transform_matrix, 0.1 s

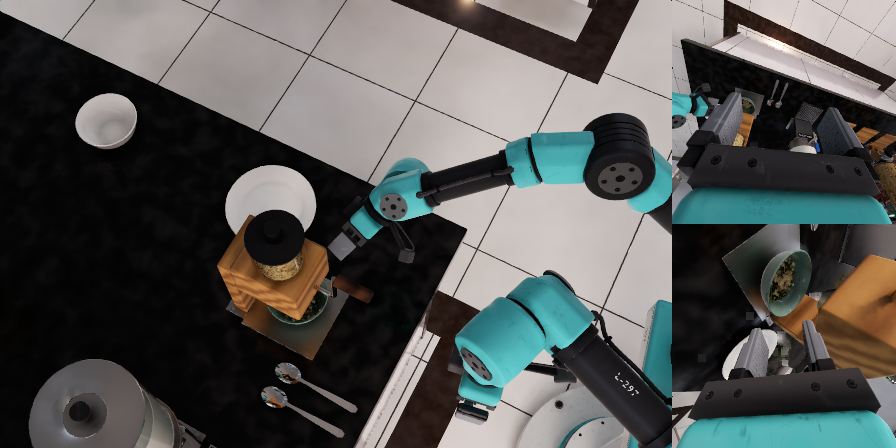R 796 -74 150, 49 55 -68, 12 72 68, 44. L 493 194 490, 0 0 -100, 0 100 0, 94. Camera 554 505 1648, 16 -38 -91, -95 -32 -4
right matrix: -0.860 0.125 0.495 0.796 0.419 0.725 0.547 -0.074 -0.290 0.678 -0.676 0.150; gripper: 0.044
left matrix: -1.000 0.000 0.001 0.493 0.000 1.000 0.000 0.194 -0.001 0.000 -1.000 0.490; gripper: 0.094

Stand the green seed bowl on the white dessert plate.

right matrix: -0.856 0.144 0.497 0.820 0.385 0.819 0.426 -0.066 -0.346 0.556 -0.756 0.113
left matrix: -1.000 0.000 0.000 0.493 0.000 1.000 0.000 0.195 0.000 0.000 -1.000 0.490
